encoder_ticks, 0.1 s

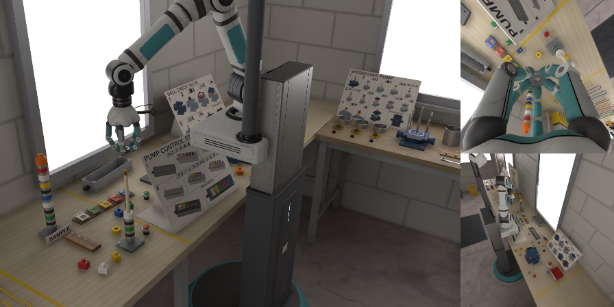R joints -64 16 112 0 53 -21, 269 428 1107, 0 -1 -100, 8 100 -1, 25, tips 0 -21 146, 19 -7 146, 12 16 146, -12 16 146, -19 -6 146. Torso joints 778. Base. Camera -692 1415 1744, 45 -78 -43, -86 -51 4
1321,2226,3321,2047,2652,1805,25,0,-21,146,19,-7,146,12,16,146,-12,16,146,-19,-6,146,778,0,0,2048

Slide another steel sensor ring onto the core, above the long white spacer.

1260,2253,3266,2050,2673,1836,10,0,-6,138,0,1,134,1,-3,133,-1,-2,134,3,1,132,778,0,0,2048
